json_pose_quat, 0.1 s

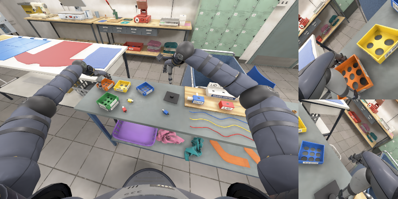R 652 -115 1014, 0 0 -100, 98 19 0, 96, tips 15 -12 123, 21 106 124, 4 106 125, -13 107 122, -28 104 102. L 735 338 888, -1 0 -100, -89 46 1, 94, tips 15 7 124, 21 -101 125, 4 -103 125, -12 -101 121, -28 -98 106. Camera 128 0 1387, 66 0 -75, 0 -100 0
{"right": {"position": [0.652, -0.115, 1.014], "rotation": [0.000, 0.637, 0.771, -0.003], "gripper": 0.096, "thumb": [0.015, -0.012, 0.123], "index": [0.021, 0.106, 0.124], "middle": [0.004, 0.106, 0.125], "ring": [-0.013, 0.107, 0.122], "little": [-0.028, 0.104, 0.102]}, "left": {"position": [0.735, 0.338, 0.888], "rotation": [0.002, 0.519, -0.855, -0.003], "gripper": 0.094, "thumb": [0.015, 0.007, 0.124], "index": [0.021, -0.101, 0.125], "middle": [0.004, -0.103, 0.125], "ring": [-0.012, -0.101, 0.121], "little": [-0.028, -0.098, 0.106]}}

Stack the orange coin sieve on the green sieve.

{"right": {"position": [0.652, -0.115, 1.013]}, "left": {"position": [0.735, 0.338, 0.896], "rotation": [0.002, 0.519, -0.855, -0.002], "gripper": 0.079, "thumb": [0.015, -0.012, 0.128], "index": [0.021, -0.086, 0.127], "middle": [0.004, -0.097, 0.126], "ring": [-0.012, -0.097, 0.122], "little": [-0.028, -0.094, 0.107]}}
